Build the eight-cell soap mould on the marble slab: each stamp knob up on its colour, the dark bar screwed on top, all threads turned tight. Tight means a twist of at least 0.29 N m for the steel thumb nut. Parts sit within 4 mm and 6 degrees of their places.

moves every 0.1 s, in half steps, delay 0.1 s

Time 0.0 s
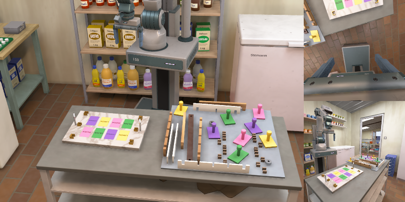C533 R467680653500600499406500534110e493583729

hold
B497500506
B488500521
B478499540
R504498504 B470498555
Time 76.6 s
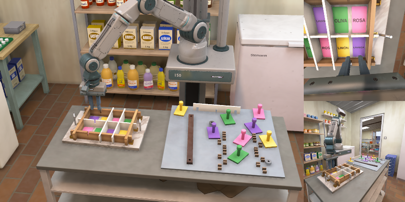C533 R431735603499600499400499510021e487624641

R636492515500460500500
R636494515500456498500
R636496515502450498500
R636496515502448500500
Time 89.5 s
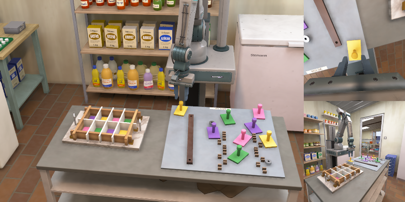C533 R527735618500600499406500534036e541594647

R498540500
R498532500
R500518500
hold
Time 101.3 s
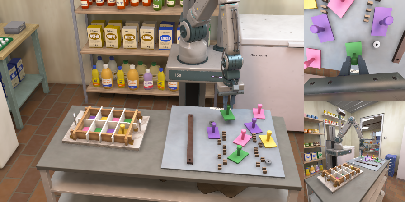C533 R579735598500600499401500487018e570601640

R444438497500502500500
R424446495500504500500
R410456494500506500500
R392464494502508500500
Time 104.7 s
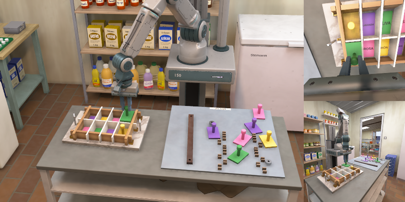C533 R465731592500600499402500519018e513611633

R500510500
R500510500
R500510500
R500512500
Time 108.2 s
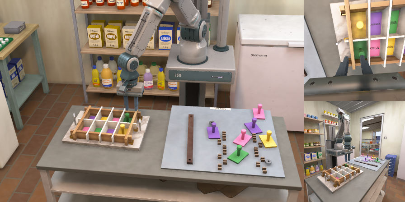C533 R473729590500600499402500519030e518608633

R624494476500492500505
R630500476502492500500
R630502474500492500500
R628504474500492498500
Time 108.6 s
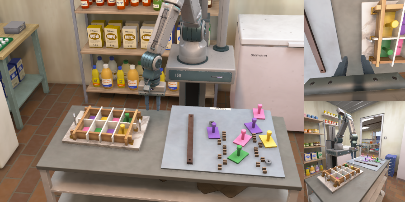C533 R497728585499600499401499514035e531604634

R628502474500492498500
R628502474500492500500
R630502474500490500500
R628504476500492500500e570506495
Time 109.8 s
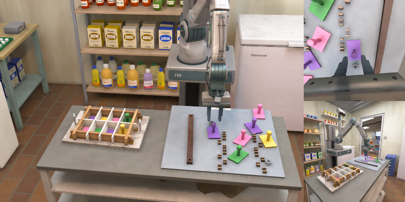C533 R560735573500600500400500502035e563608629

hold
hold
hold
R498518500
R498534500
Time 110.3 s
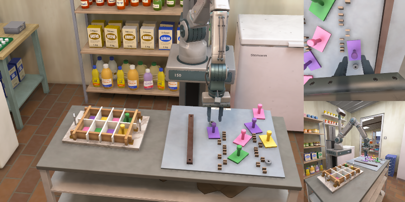C533 R560735573500600499400500502035e563608629

R500540500
R500532500
R500518500
hold
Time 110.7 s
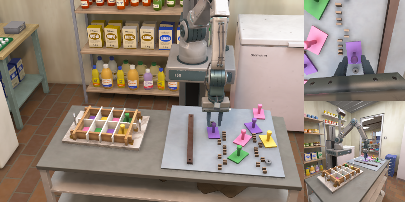C533 R560742573500600499400500502035e563612625

hold
R500500500500500500465
hold
hold
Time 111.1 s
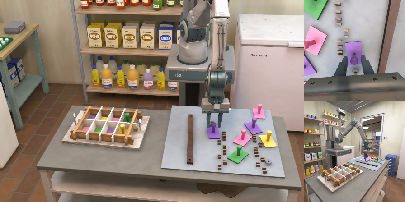C533 R560743573500600499400500502033e563613624

hold
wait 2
R500484500
R498466500
R490446500
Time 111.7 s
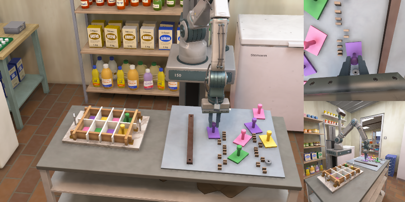C533 R560742573500600499400500502018e563612625

R480438500
R462438501500502500500
R442442501
R418450500500502500500
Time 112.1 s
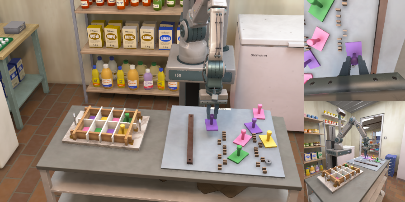C533 R556730573500600499400500502018e560606631

R402458500500504500500
R386468500500506500500
R374476500500506500500
R368484501500506500500e450504493
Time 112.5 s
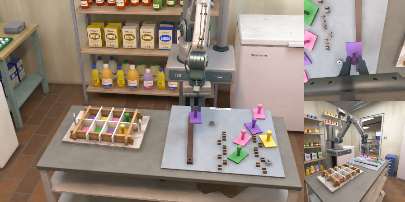C533 R536721573500600499400500505018e551602635

R366490501500506500500
R368494501500508502500
R366498503500508502500
R368500501500508500500
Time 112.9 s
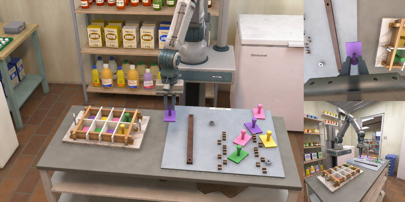C533 R509719573500600499400500510018e539603633

R368502501500508500500
R366504501500506500500
R368508501500506502500
R370514500500506502500
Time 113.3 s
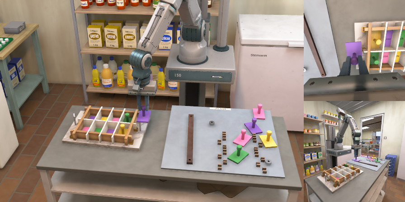C533 R481719573500600500401500515018e525609629

R374518500500506500500
R390524500
R410530502
R444534501500502502500
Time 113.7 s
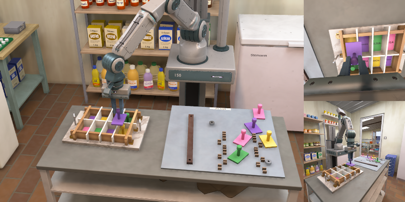C533 R455723573501600500402501519018e510620626

R468532501
R488520498
hold
hold
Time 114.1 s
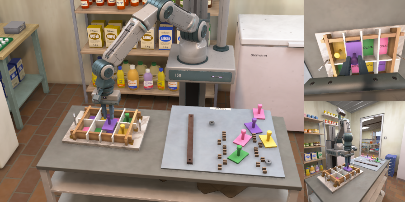C533 R447729573500600500402500519018e504627624

hold
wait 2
R500502500
R500504500
R500506500
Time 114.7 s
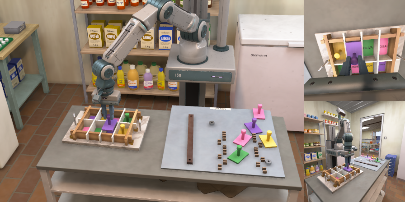C533 R447729573500600500402500519018e504627624

R502506500
R502508500
R500510500
R500512500
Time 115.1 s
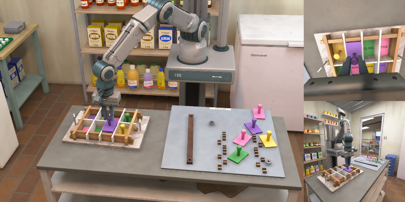C533 R447731573500600500402500519018e504627623

R500512500
R500510500
R500510500
R500510500
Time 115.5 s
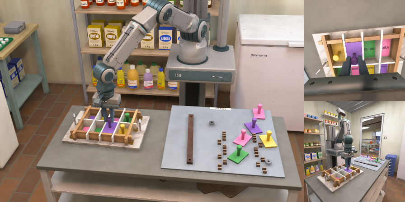C533 R447733573500600500402500519018e503628623

R500512500
R500510500
R500510500
R500510502
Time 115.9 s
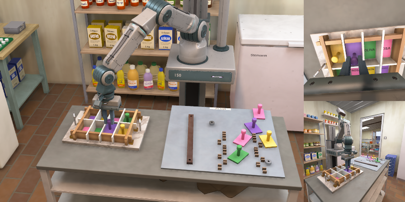C533 R447735573500600500402500519018e503630622

R500512502
R500512500
R500512500
R500510500
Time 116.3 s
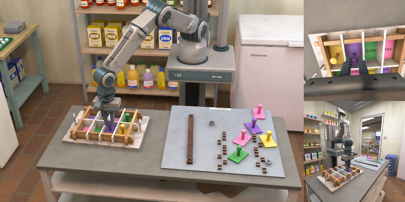C533 R447738573500600500402500519018e502631622

R500510500
R500510500
R500510500
hold
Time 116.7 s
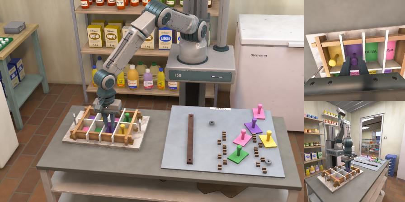C533 R447740573500600500402500519018e501632621

hold
R500500500
hold
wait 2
R500500500500500500512
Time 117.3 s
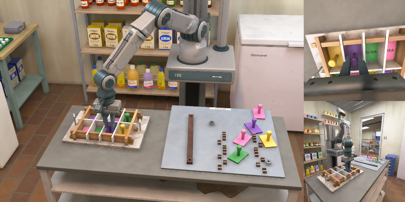C533 R447740573500600500402500519018e501632621

hold
hold
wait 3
R500482500
R502466500
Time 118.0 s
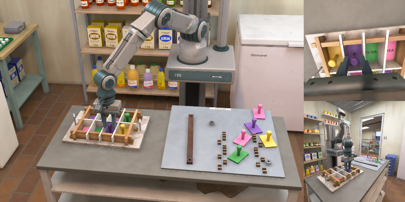C533 R447741573500600500402500519030e501632621

R516460504
R534468507500498500500
R566472513
R596478518
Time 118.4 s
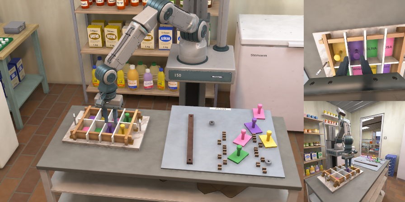C533 R450734574500600500402500519030e505627623

R620482524
R631488526
R635490527
R637494527500498500500
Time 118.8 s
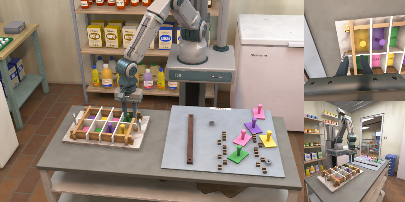C533 R473730578499600499402500519030e518614627

R637494527
R637496527500498498505
R635496527
R635498527
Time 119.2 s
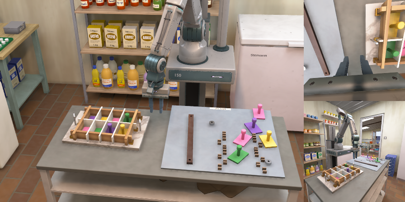C533 R501729584499600499402500517035e533604633

R635498527502498500500e574478523
R635500527e574482523
R635500527
R635500527
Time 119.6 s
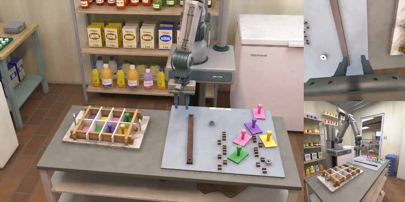C533 R529729589500600499401500517035e548599638

R635500527
R635502527500498498500
R635502525
R635504525500498500500
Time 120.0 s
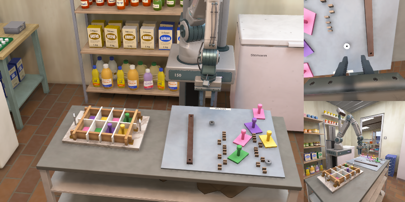C533 R558729595500600499401500516035e561597644

R637504527
R637506527
R635506525
R633508525500498498500
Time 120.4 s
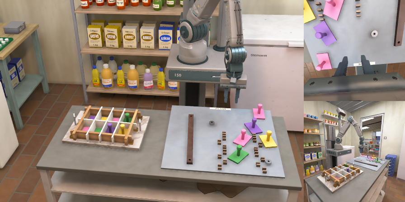C533 R586730601500600499401500515035e575598649

R623512526
R608516522e564524517
R578520515e552524509
R548520509
